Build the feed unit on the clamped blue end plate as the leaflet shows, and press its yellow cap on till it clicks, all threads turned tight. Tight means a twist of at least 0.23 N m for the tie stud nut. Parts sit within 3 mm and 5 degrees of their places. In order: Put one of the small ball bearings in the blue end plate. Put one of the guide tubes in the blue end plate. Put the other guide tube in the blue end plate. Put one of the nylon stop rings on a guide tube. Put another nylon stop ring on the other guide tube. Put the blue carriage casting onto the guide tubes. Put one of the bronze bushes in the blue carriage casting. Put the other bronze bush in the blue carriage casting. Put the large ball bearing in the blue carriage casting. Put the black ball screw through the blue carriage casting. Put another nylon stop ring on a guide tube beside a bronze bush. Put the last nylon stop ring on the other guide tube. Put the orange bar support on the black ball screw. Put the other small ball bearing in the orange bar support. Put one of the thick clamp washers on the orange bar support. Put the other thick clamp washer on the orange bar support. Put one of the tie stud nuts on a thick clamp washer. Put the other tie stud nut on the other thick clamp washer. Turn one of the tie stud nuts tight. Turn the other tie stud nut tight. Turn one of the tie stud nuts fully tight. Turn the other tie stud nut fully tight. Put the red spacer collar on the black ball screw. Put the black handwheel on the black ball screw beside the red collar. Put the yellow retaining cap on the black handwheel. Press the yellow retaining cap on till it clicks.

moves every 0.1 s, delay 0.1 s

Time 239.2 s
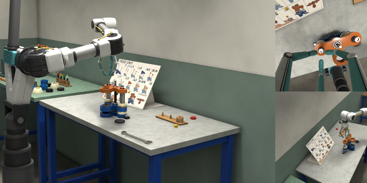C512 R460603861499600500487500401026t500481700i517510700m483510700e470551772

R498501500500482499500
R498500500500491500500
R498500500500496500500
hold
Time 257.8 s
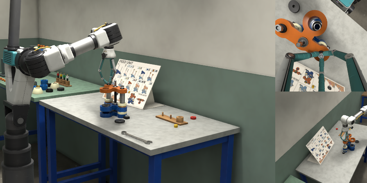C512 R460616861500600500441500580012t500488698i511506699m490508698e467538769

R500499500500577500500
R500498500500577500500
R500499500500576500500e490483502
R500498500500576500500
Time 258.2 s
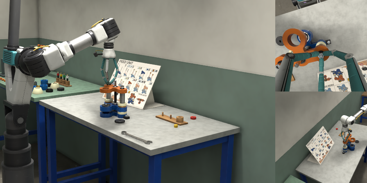C512 R460616861500600500525501597012t500487698i511506699m490507698e464532770

R500498499500576500500e487480503
R500499499500576499500
R500499499500576499500e484480506
R500499499500576500500
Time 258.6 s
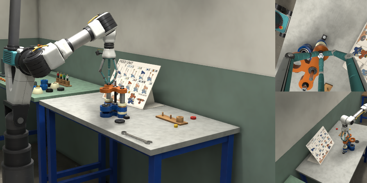C512 R460616861499600500585501553012t500487698i511505699m490506698e460526771

R500498499500576500500e482480507
R500498499500576500500
R499498499499576500500i483494493m513491494e477479510
R499498499500575500500
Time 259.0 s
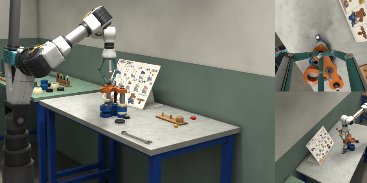C512 R460616861499600500591501459012t500486698i510505698m489506698e454519773

R499498499500568500500
R499498499500559499500i485493494m514491494e479486510
R498499499499550500500e471484515
R498498500499536499500e469485516
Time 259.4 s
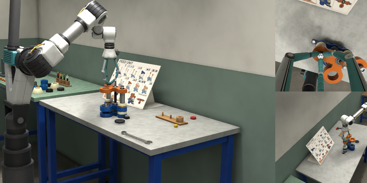C512 R460616861499600501537501407012t500486698i509506698m488505699e447512775

R499498500500520499500
R499498500i486492494m516492494
R499498500500502500500
hold
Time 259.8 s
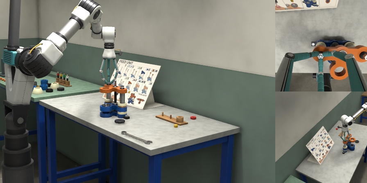C512 R460616861500600501513501401012t500487698i509506698m488506699e439508778

hold
hold
R499498500500490500500t500507498i492494497m510495496
R499498500500478500500t500501500i499499500m502499500e519511493
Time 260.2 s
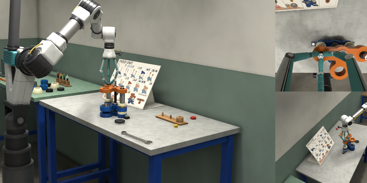C512 R460616861499600500513500401012t500487698i509506698m488506699e439508779

R499498500500458500500t500499500i501500500m499500500
R498499500500442500500t500499500i501501500m499501500
R498499500500431500500t500498499i502501499m499502499e529523490
R498499500500427500500t500498500m499502500
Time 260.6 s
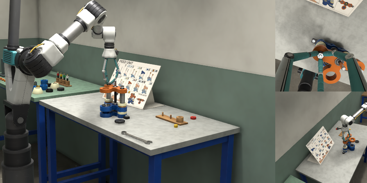C512 R460616861499600500558500419017t500484699i511507699m486506699e446512776

R498499500500425500500i502500500m499501500e524523492
R498499500500424500500i501500500
R499499500500424500500t500501500e520523495
R499499501500425501500t500499500i503501501m499501500
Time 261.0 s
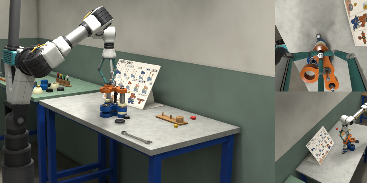C512 R460616861500600499600500492020t500483699i513508698m485508699e454519773

R499499501500425500500e516522497
R499499501500425500500m499501500
R498499500500424500500i501501500e513520498
R498499500500424500500i501501500m499501500
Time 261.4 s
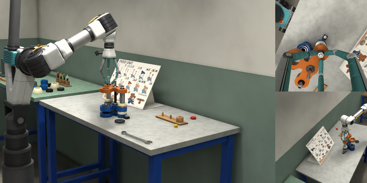C512 R460616861500600500571500571023t500482699i515509699m484509699e460526771

R498499500500424500500t500499501e511519498
R498499500500425500500
R498499500499425500500i501500500e508518500
R499499500500425500500
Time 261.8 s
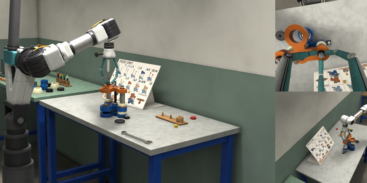C512 R460616861500600500491500600025t500481700i516510699m483509699e464533770

R499499500500424500500e508518499
R499499500500424500500
R499499500500424499500e506515499
R498499500500425499500
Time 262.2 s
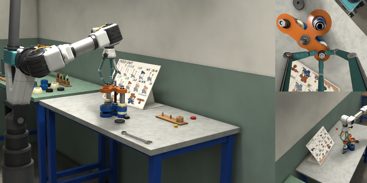C512 R460616861500600500418500557026t500481700i517509699m483510699e467538769

R498499500500425499500e505514500
R498500500500425500500
R499499500500424500500e504513501
R499498501500424500500
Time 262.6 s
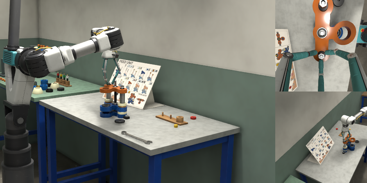C512 R460616861500600501403500474026t500481700i517509699m483510699e469543769

R498498500500424499500e503513501
R498499500500424499500
R499499500500425500500e502511502
R498500500500429500500
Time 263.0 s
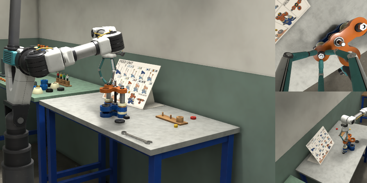C512 R460616861500600501458501409026t500481700i517509699m483510699e470547769

R499499500500449500500
R498499500500472500500
hold
hold
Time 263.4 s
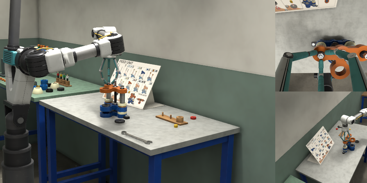C512 R460616861499600501512501401026t500481700i517509699m483510699e471550770

hold
hold
Rt500505500i496498501m504498501
R499499500500502499500i491495501m509495501
R499499500500508499500t500506500i496498500m504498500
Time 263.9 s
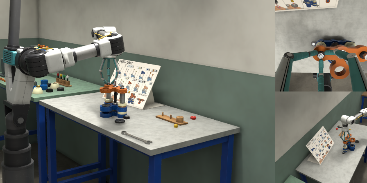C512 R460616861499600501513501401024t500482700i516509699m484509699e471550770

R499499500500518500500t500506500i495497500
R499499501500537500500t500504499i495497498m507496498e499495499
R499499500500555500500t500508496i488493495m514491495
R499499500500568500500t500509496i486492494m515490494e497488501
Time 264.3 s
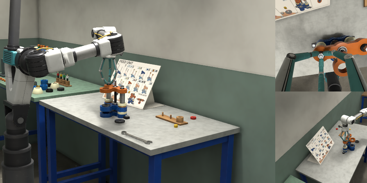C512 R460616861499600501487501401014t500486700i510506700m488508700e471550770

R499499500500574500500t500510496m516490493
R499499501500576500500t500511497i485492494m517489493e496486500
R499499500500576500500t500512496i483491493m518488492
R499498501500576500500i482490492m519487492
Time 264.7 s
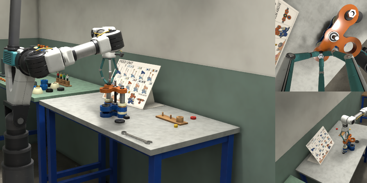C512 R460616861500600501417500444012t500488699i510506700m489508700e470546769

R499499501500576500500i481490492
R499498501500576500500i482491492m518487492
R500499501500576499500i481491492e493483501
R500499501500577499500
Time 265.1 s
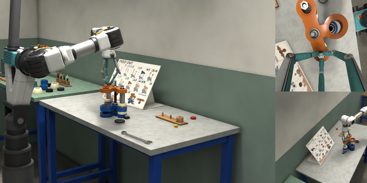C512 R460616861500600500404500527012t500488699i510506700m489508700e469543769

R500498501500577499500e491480502
R500499501500577500500
R500498501500576500500e492485502
R501498500500576500500e491483502
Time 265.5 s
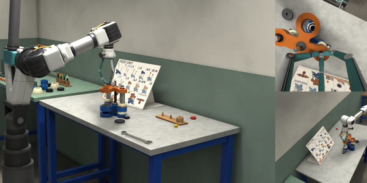C512 R460616861500600500460500592012t500488699i511506700m490507700e466536770

R500498500500576500500i480493492m517486492
R500498500500576499500e489482503
R500498500500576499500
R500498499500576499500e488482504
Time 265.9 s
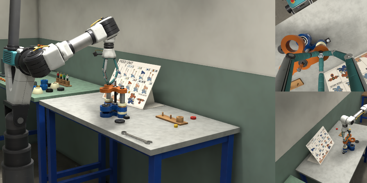C512 R460616861500600499545501589012t500487699i511506700m490507700e463531770

R500499499500577500500e487482505
R500498499500577500500
R500498499500576500500e483480506
R500498499500576499500
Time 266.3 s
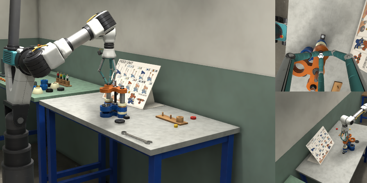C512 R460616862499600500597501522012t500487699i510506699m489506700e459524771

R500498499500576499500e479479508
R499498499500576500500i480493492m517489492
R499498499500575500500e477480510
R499498499500568500500
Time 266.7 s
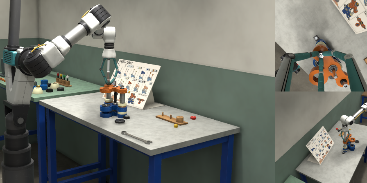C512 R460616861499600500580501440012t500486699i510505699m489506700e452517773

R499498500500559499500t500509497i485496495m512491495
R499499499500551499500t500511496i482495493m514490494e471484515
R499499500500496500500t500513496i480495493m516487493e502503500
R499499500500480500500i479497492m514486493
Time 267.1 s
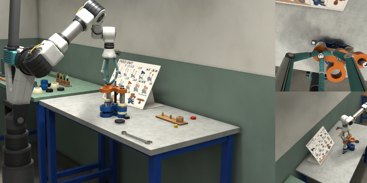C512 R460616861499600500525501403013t500486699i511503699m490508700e445511776

Rm514484493
Rt500512496
hold
Rt500511496i484496494m514489494
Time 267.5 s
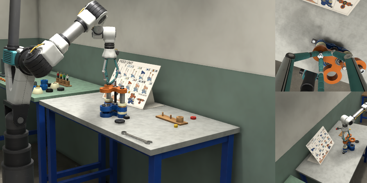C512 R460616861499600500547501412012t500486699i509505699m488506700e447512775

Rt500505499i493498498m506495498
R498500500t500499500i501500500m499500500
Rt500499500i501501500m499501500
R498498500t500498500i501501500m498501500
R499490499500496500500t500498500i501502500m498501500
R499479498500491500500t500496500i504503500m496502500
R501472496500478500500i505503500
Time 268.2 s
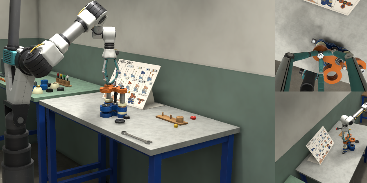C512 R460616861499600500547501412018t500483700i512506700m486508700e447512775

R503472494500464500500t500499500
R505476493500452500500e517508486
R506481491500446500500e518510486
R506483491500444500500m500500499e517511487
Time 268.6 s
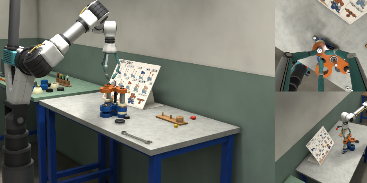C512 R461607859499600500574501433026t500481700i517509700m483509700e451513771

R506485490500443500500e518513487
R506487491500443500500e518514488
R506488490500443500500e518515489
R506490490500443500500e516514490
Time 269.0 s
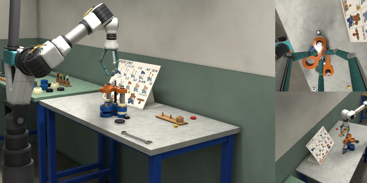C512 R464602856499600500600501492026t500481700i517509700m483509699e456516766

R505492490500443500500e515514490
R506494491500443500500e515515491
R505496491499443500500e514516491
R506497491500443499500e514516492
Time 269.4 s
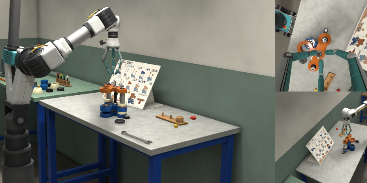C512 R466599853499600499583501555026t500481700i517509700m483509699e461520761

R506498490500443499500e515518491
R506497490500443500500e514517490
R505498490499442500500e512516491
R505498491499442500500e511516492
